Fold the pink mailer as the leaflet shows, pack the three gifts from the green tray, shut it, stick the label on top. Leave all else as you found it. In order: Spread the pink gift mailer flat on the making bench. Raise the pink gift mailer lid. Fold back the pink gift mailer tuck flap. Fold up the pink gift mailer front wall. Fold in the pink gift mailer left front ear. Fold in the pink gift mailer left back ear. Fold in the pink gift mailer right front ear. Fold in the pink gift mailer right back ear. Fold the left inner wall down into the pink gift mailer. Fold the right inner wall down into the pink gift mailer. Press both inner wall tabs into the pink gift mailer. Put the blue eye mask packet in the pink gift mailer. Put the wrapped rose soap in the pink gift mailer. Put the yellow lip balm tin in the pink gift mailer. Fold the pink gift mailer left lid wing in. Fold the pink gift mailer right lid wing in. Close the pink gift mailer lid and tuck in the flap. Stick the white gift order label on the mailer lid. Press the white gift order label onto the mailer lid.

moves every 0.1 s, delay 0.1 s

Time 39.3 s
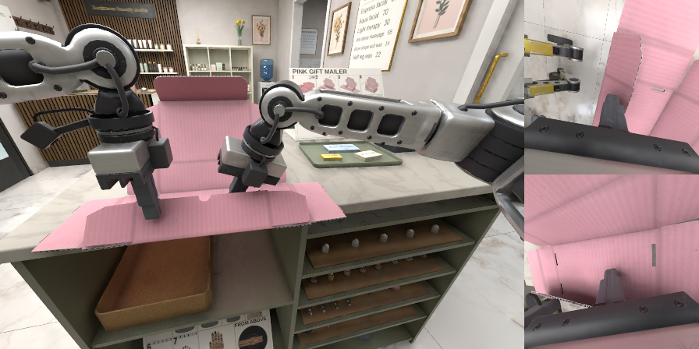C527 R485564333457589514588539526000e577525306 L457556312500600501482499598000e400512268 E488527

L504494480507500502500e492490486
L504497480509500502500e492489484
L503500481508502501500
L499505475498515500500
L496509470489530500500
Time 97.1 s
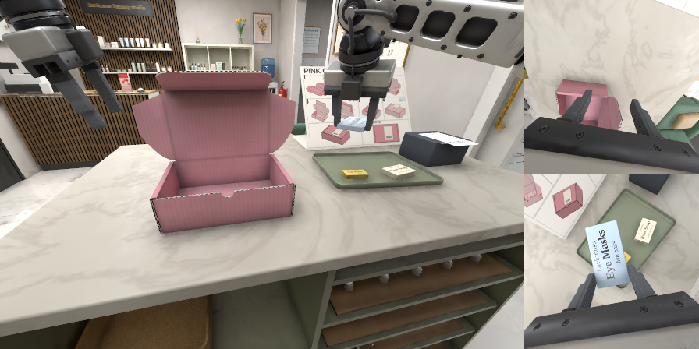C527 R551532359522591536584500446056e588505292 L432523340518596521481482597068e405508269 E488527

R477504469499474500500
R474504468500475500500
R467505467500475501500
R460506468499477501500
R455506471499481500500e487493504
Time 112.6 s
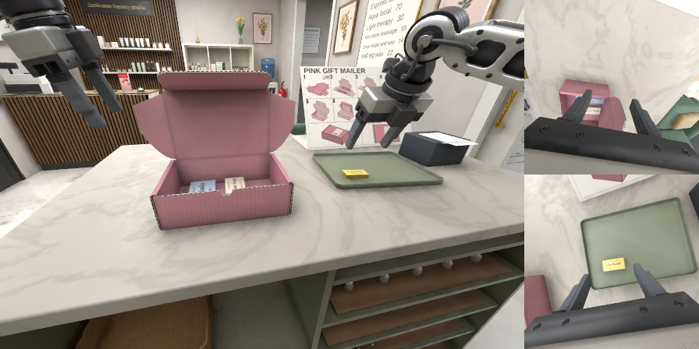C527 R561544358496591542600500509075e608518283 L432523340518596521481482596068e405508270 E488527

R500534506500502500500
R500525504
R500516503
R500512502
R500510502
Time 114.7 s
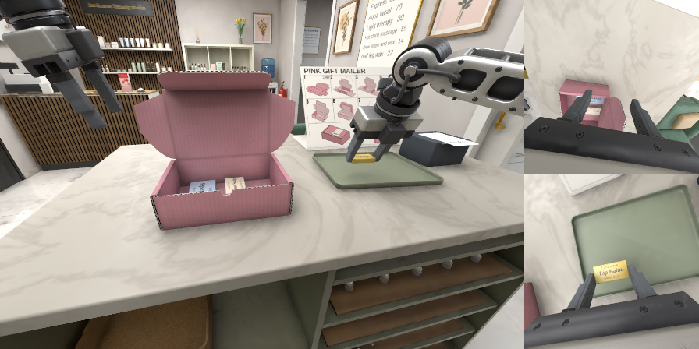C527 R562551359497591542600500505057e608519283 L432523340518596521481482597068e405508269 E488527

R500500499
hold
R500488499
R500468496
R498455494
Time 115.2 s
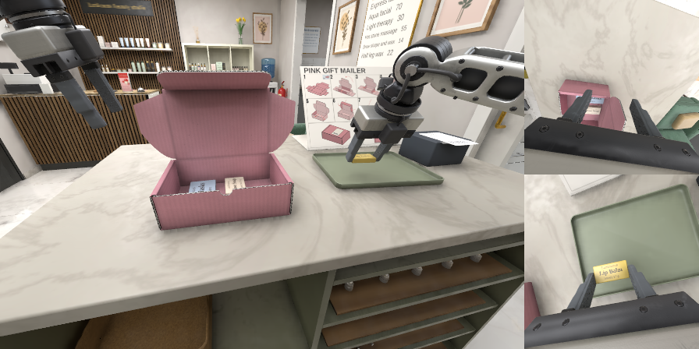C527 R562549359498591542600500505057e608519283 L432523340518596521481482597068e405508269 E488527

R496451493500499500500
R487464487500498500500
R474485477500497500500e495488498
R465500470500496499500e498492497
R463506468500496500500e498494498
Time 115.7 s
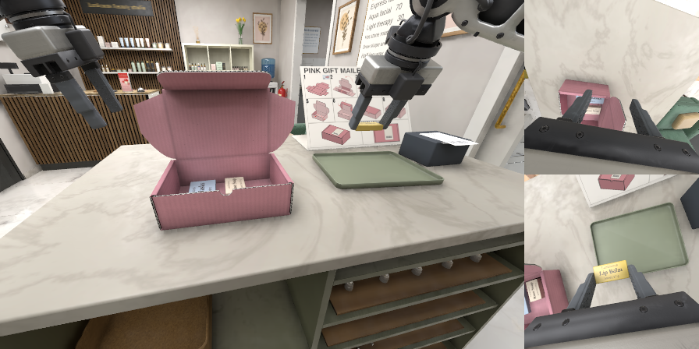C527 R555530352496591542600500508057e604511283 L432523340518596521481482597068e405508269 E488527

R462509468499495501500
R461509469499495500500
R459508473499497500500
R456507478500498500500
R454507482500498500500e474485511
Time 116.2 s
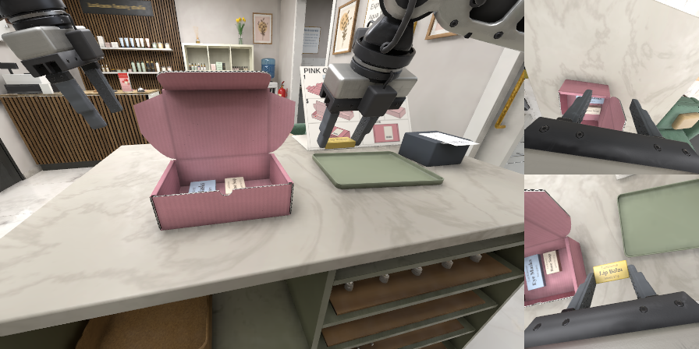C527 R534534335494591541599500516057e600507285 L432523340518596521481482597068e405508270 E488527

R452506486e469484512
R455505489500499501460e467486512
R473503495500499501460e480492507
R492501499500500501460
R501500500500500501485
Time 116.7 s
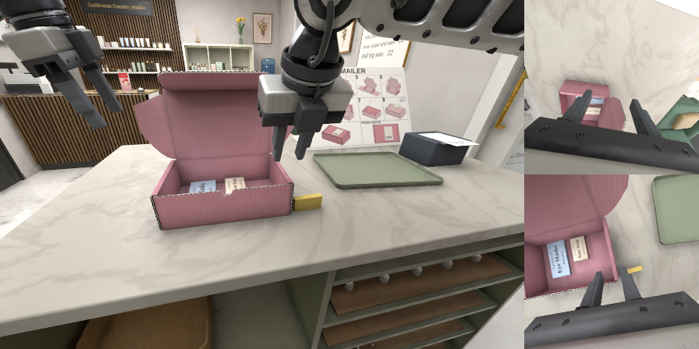C527 R512537328493591541598500518015e585500290 L432523340518596521481482597068e405508269 E488527

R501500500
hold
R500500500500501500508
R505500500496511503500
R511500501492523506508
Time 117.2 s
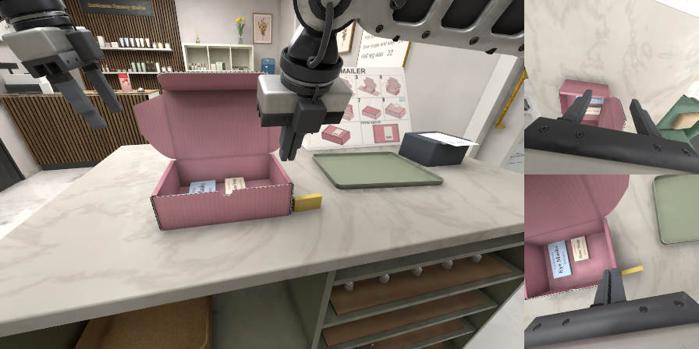C527 R511537328492591541599500517006e585500290 L432523340518596521481482597068e405508269 E488527

R515500501490530507500
R515501500489532507506
R513502500489532507500e502498497
R512502500490532507507
R511504500491532506500
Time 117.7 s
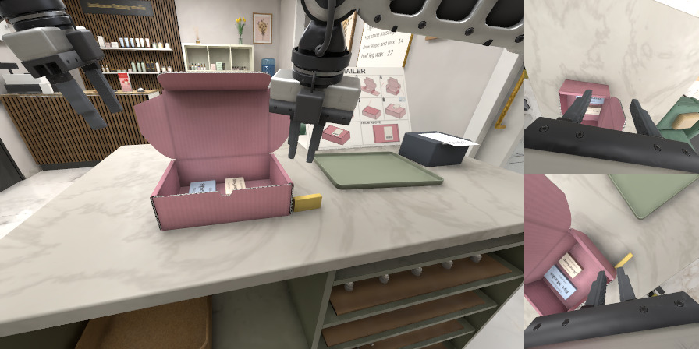C527 R518538329499596526592511463020e586500290 L432523340518596521481482597068e405508269 E488527

R509507500491532505507
R506511500490532504500
R504514499491532503506e497500502
R503517499491533502500e497500502
R502516499491532502500e497502503
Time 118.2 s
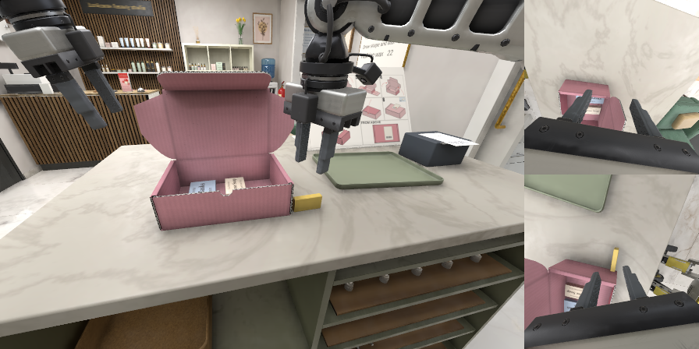C527 R523543328500600509553507415040e585500290 L432523340518596521481482597068e405508269 E488527

R501511500494521501500
R500505500498508500500
hold
hold
R500520500500500500497
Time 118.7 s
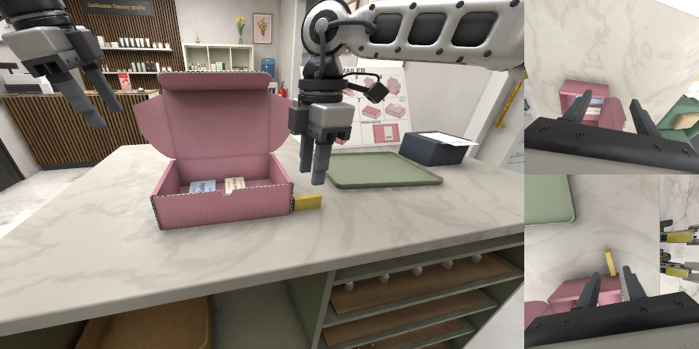C527 R523547328500600500523500403040e585501291 L432523340518596521481482597068e405508269 E488527

R500538500
R500533500
R500517500
R500511499
R500510500
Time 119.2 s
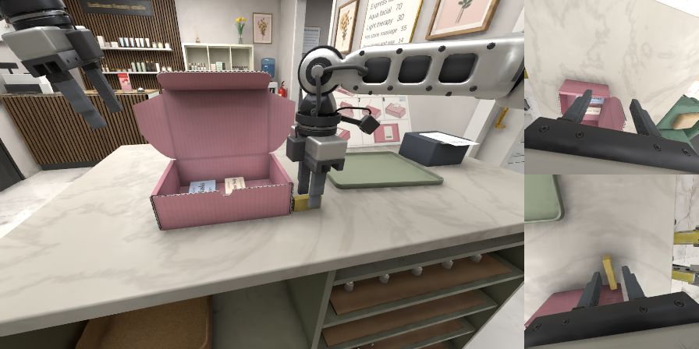C527 R523560328500600500523500403037e586506294 L432523340518596521481482597068e405508269 E488527

R500507500
hold
hold
R500499500500500500463
hold
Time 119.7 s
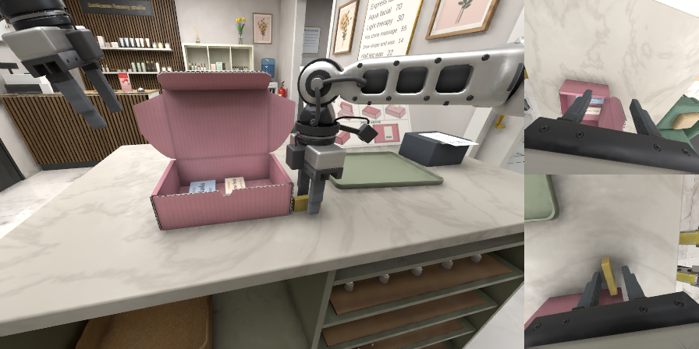C527 R523563328500600500523500403037e587507294 L432523340518596521481482597068e405508269 E488527

hold
hold
R500499500
R501494500
R501487500
R501473501e498489494
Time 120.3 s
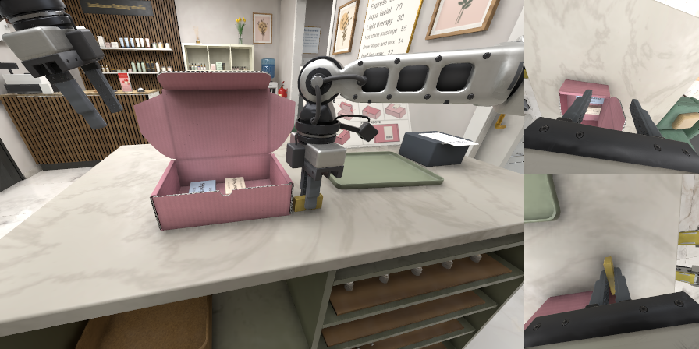C527 R523562328500600500523500403011e587506294 L432523340518596521481482597068e405508269 E488527

R502464501e496485492
R501474500
hold
R500500500
hold
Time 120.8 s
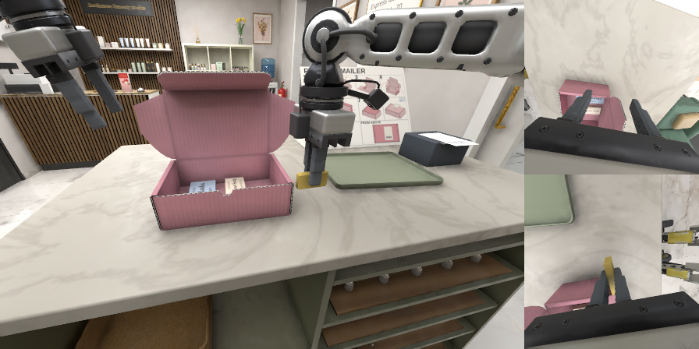C527 R524550328500600500523500403011e585502292 L432523340518596521481482597068e405508269 E488527

hold
hold
hold
R501500500
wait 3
R500486501503500501500
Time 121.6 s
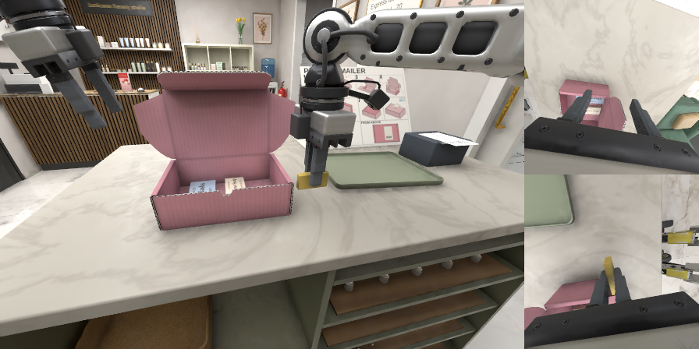C527 R524550328500600500523500403011e586502291 L432523340518596521481482597068e405508269 E488527

R498473503506501501500
R483474505509502502500
R467485506510503502500
R457494504507503501500
R454502502503503501500e463491507
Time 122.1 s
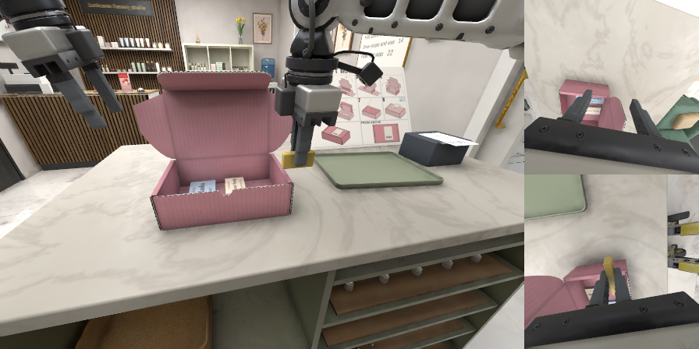C527 R515540330498599513519513403011e581497290 L432523340518596521481482597068e405508269 E488527

R462517504497502500500e465499511
R473531506493501499500
R485542507491500499500
R495544505491500499500
R499530503494500500500
